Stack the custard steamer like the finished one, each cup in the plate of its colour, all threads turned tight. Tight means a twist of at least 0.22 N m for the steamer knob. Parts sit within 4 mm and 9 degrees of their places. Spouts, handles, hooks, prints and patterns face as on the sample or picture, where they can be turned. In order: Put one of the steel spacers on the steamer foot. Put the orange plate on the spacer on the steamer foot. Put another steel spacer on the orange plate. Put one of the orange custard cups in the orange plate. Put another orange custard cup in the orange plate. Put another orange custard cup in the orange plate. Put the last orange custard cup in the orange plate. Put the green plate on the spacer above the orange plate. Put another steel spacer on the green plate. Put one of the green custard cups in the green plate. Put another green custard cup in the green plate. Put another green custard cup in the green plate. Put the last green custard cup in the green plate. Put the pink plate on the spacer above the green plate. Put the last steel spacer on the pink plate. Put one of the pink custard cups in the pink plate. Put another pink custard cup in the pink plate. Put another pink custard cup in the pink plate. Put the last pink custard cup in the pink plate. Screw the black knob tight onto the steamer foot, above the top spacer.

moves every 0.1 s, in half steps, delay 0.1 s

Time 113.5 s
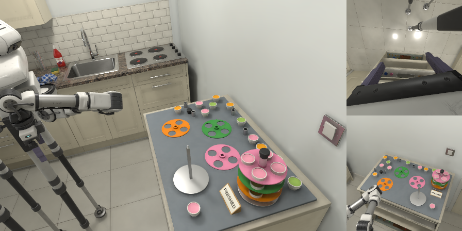C535 R353634402501600500449501586110e415618454

hold
B503500498
B511501494
B523501487
B535502481
B544502475
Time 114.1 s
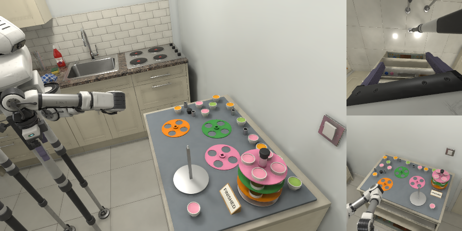C535 R358634404501600500452501588110e423618454

B552502471
B558502467
B563503465
B565503464
B565502463
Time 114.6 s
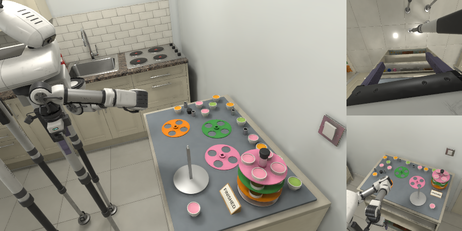C535 R378634411501600499462501592110e444618453

B563502464
B559502467
B553502470
B546502474
B536502479
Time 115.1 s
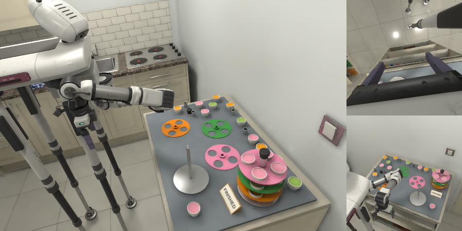C535 R401634415500600499474501597110e472618448

B526502485
B515501492
hold
hold
hold
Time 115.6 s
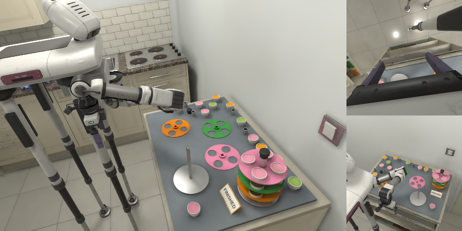C535 R408634415500600499478501597110e483618446

hold
hold
hold
hold
R510500503500500500460e508494515
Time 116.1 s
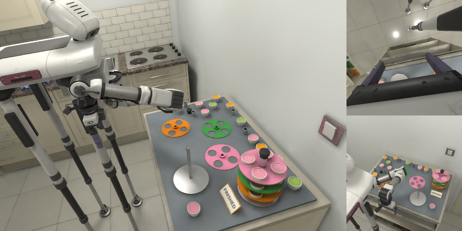C535 R408634415500600499477501597110e483618446

R523500507500500500460e519492533
R544498514499498502460e531482567
R565496521499496502500e541476600
R583498529499492504460e541472631
R594500533498488506460e536474655
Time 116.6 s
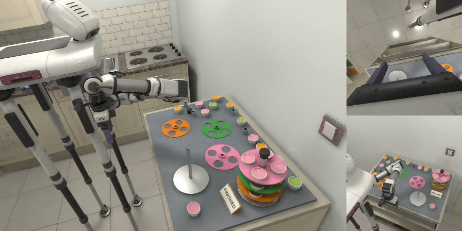C535 R422634420499600499474501597079e491613467

R598504534498484508461e522476665
R599506532497480510500e505478664
R599510532496476513500e489480663
R598512534493474515500e476488650
R598518534494472513500e477514623
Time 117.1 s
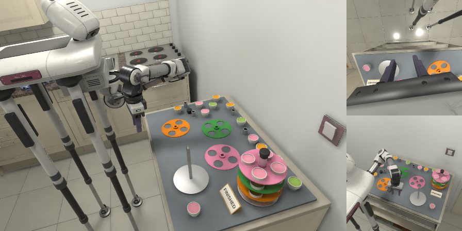C535 R446636428490599495458500591040e493608503

R597522532492470512500
R595528531492468512500
R593534531492470512500
R589538529490470511500
R589542529488470511500
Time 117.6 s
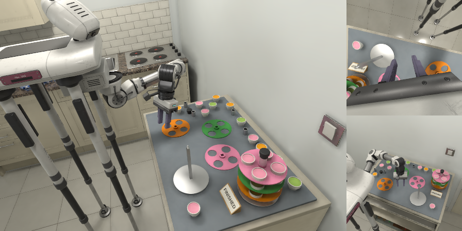C535 R472643437480596483434500575040e487619530

R589546529488470511500
R589546529489470509500
R591540530487470508500
R593536531487470508500
R596534529487468508500
